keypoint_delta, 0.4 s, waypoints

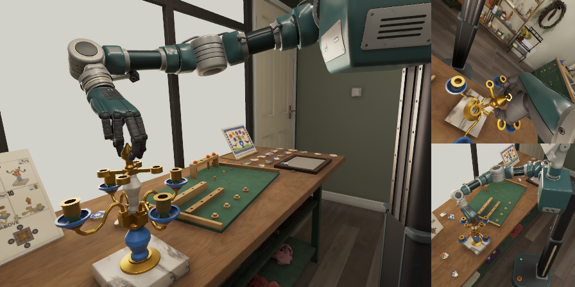R -190 105 489, 0 100 0, 78 0 -63, 37, tips 15 20 124, 24 72 125, 6 73 125, -10 40 66, -21 39 60. Base. Camera 399, -1 19 98, 100 4 0

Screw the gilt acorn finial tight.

R501502500503499497496499503t500500500i500500500m500499500r500500500l500500500 B500500500
